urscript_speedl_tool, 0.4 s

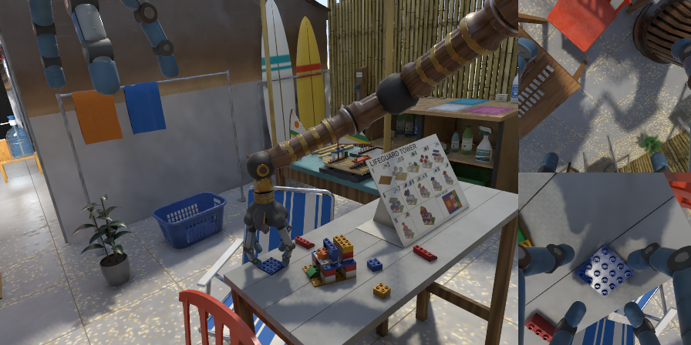R -23 593 936, 1 100 0, -68 1 73, 92, tips 0 -61 179, 50 0 179, 0 50 179, -49 0 179. L -201 9 394, 0 100 0, 78 0 63, 195, tips 0 110 179, 110 0 179, 0 -110 179, -110 0 179. Base. Camera 642, -3 33 94, 100 10 0

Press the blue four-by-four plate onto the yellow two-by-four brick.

speedl(in_tool([0.001, 0.001, 0.012, 0.00, 0.00, 0.00]), a=5) # right
rq_move(160) # right
set_thumb([0.000, 0.022, -0.005]) # right
set_index([-0.023, 0.000, -0.007]) # right
set_middle([0.000, -0.023, -0.008]) # right
set_ring([0.025, 0.000, -0.007]) # right
speedl(in_tool([0.000, 0.000, 0.000, 0.00, 0.00, 0.00]), a=5) # left
rq_move(0) # left
set_thumb([0.000, 0.000, 0.000]) # left
set_index([0.000, 0.000, 0.000]) # left
set_middle([0.000, 0.000, 0.000]) # left
set_ring([0.000, 0.000, 0.000]) # left
set_base([0.000, 0.000, 0.000])
